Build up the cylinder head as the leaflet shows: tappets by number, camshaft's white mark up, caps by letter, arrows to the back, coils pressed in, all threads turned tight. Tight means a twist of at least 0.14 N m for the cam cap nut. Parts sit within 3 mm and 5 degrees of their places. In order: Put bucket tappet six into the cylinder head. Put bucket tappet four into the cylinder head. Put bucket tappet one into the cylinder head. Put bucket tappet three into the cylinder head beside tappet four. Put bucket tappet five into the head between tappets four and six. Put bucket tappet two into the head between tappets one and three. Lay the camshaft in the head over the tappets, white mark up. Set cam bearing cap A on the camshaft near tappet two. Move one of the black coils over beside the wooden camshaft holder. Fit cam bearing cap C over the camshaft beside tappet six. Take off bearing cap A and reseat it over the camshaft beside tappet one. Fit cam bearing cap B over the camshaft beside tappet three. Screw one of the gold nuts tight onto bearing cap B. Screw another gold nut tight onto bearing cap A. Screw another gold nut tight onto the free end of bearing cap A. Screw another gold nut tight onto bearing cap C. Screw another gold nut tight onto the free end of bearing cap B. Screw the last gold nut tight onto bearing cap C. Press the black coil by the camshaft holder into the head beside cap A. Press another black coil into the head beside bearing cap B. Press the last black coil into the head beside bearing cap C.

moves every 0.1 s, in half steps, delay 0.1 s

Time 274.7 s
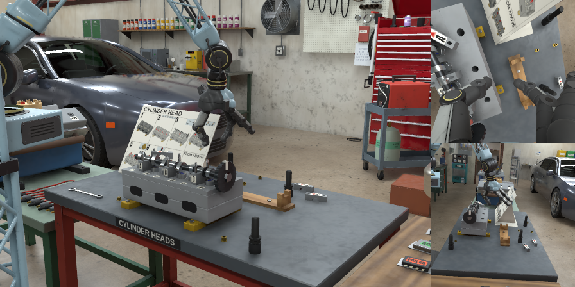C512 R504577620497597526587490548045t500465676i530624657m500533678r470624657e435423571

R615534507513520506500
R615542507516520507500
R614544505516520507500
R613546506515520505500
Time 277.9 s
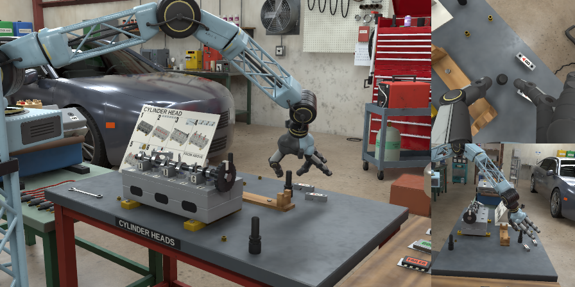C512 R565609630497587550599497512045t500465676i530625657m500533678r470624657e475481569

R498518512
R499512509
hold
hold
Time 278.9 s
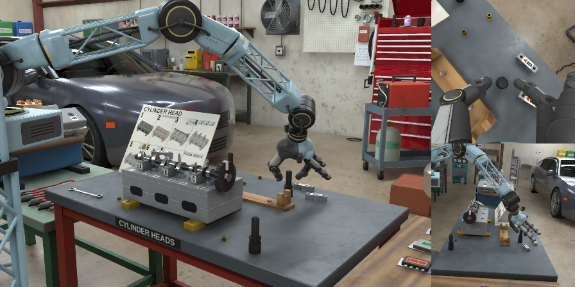C512 R564612632497587550599497512044t500465676i530625657m500532678r470624657e476484570

Rt500504500m500495500
Rt500504500m500495500
Rt500504500m500495500
Rt500504500m500495500
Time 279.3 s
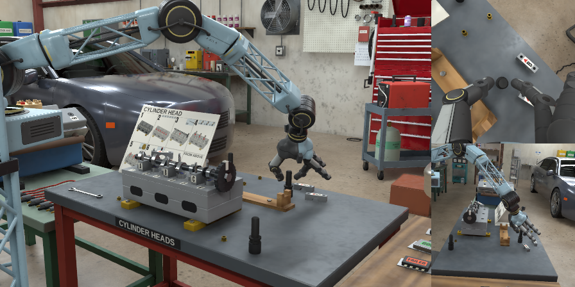C512 R564612632497587550599497512033t500470675i530625657m500526678r470624657e476484570

Rt500504500m500495500
Rt500504500m500495500
Rt500504500m500495500
Rt500504500m500495500
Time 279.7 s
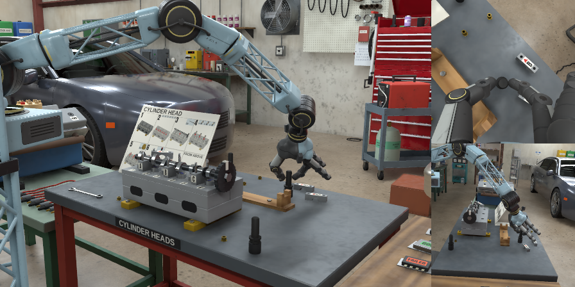C512 R564612632497587550599497512023t500474675i530625657m500520678r470624657e476484570

Rt500504500m500495500
Rt500504500m500499500
Rt500504499i500499501m500493497r500499501
Rt500510496i500496504m500482492r500496504
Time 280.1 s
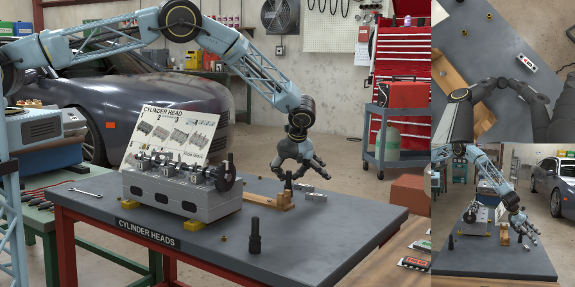C512 R564612632497587550599497512017t500477676i530625657m500518679r470625657e476484570

Rt500516493i500492506m500472486r500492506
R500498500t500517493i500492507m500472487r500492507
R500492500t500517493i500492506m500472487r500492506
R500486500i500492506r500492506
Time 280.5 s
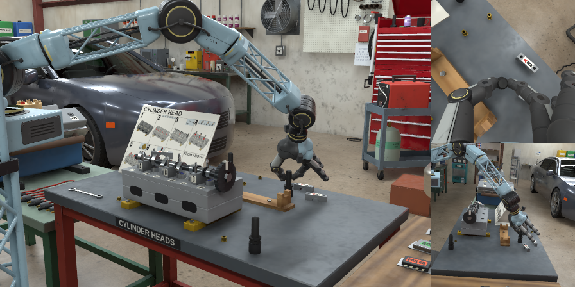C512 R564612632497587550599497512014t500478675i530618663m500516677r470618663e476484570

R500482500i500492506r500492506
R500476500
R499456498
R496438484
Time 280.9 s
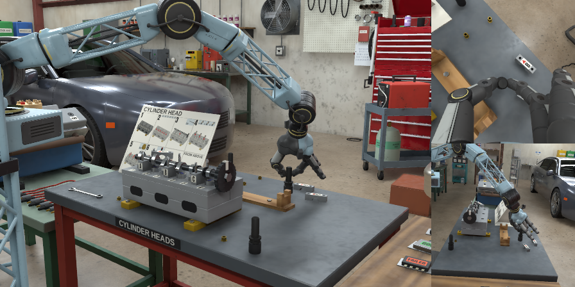C512 R564608632497587550599497512014t500478675i530608670m500516677r470608670e475482570

R492432454
R489442420
R487462398i500499500r500499500
R485484388
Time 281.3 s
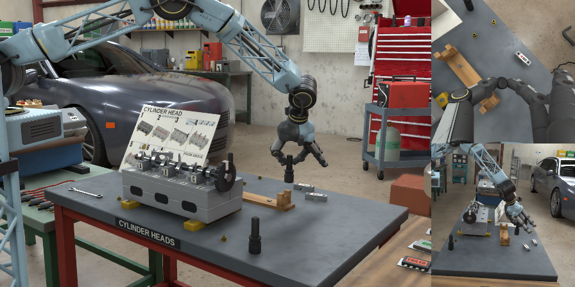C512 R563595620498587550599496511014t500478675i530609670m500516677r470609670e472470564

R484502386
R485520389i500495503r500495503
R488544406i500493504m500473487r500493504
R490560428
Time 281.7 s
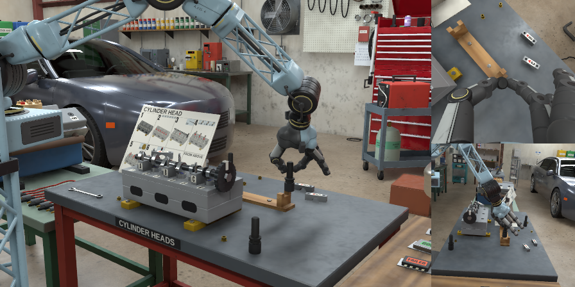C512 R559597596497586550599496511014t500478675i530605672m500516677r470605672e470465550

R494562459
R497550482i500497501r500497501
R498534496
R500520500i500497501r500497501
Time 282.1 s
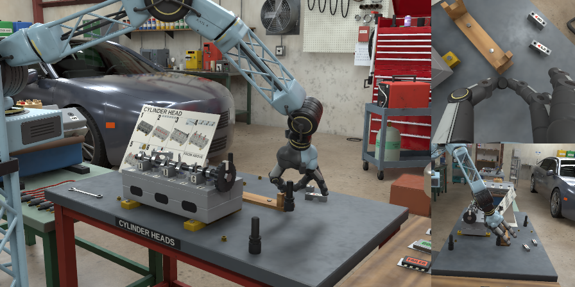C512 R558609588497586550599497512014t500478675i530599675m500516677r470599675e473472543

R500512500i500496501r500496501
R500508500
R500506500
hold
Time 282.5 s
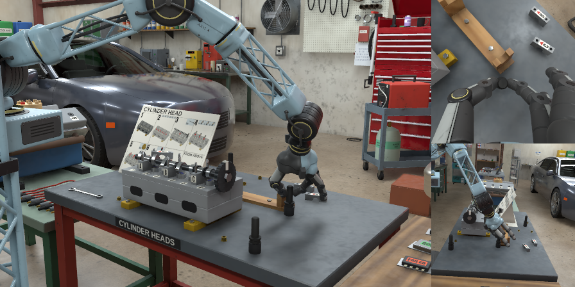C512 R558612588497587550599497512014t500478675i530595676m500516677r470595676e474475543

R500500500
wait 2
Rt500511496m500482493
Rt500503499m500495499
Rt500499500m500501500
